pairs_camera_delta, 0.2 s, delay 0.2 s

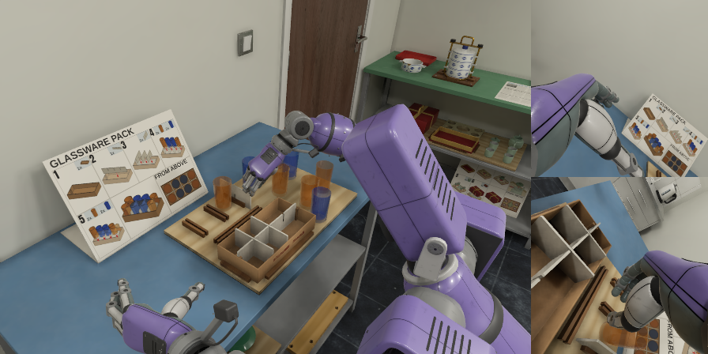R -31 31 1158, -35 62 70, -61 42 -67, 24, tips 15 28 124, 24 66 125, 6 66 125, -10 40 66. L -164 173 622, -8 -26 96, 100 3 9, 96, tips 15 12 123, 21 -106 124, 4 -106 125, -13 -107 122. Base. Camera 815, 3 -83 -56

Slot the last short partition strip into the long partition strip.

R: position x=-33 y=-35 z=+51 rotation rx=+1.9 ry=-0.6 rz=+0.8 grip=+1 thumb thumb_x=+0 thumb_y=+0 thumb_z=+0 index index_x=+0 index_y=+0 index_z=+0 middle middle_x=+0 middle_y=+0 middle_z=+0 ring ring_x=+0 ring_y=+0 ring_z=+0 | L: position x=+0 y=+0 z=+0 | base forward=+0 left=+0 turn_left=+0.0
